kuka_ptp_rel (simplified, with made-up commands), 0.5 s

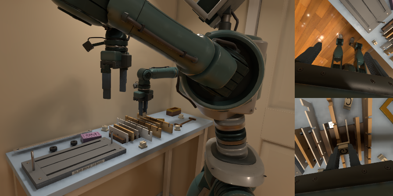R joints 61 70 -70 122 75 -90 78, 369 -302 107, 1 -4 -100, -45 -89 3, 23. L joints 120 43 -98 123 -65 89 -102, 340 138 300, 0 0 -100, 0 -100 0, 110. Torso joints 459. Base. Camera 97 696 414, 24 -95 -21, -97 -25 4

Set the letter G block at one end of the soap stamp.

R: PTP_REL {A1 -3.37, A2 16.09, A3 0.11, A4 0.47, A5 1.47, A6 7.76, A7 -33.60}
R: GRIP(0.0)
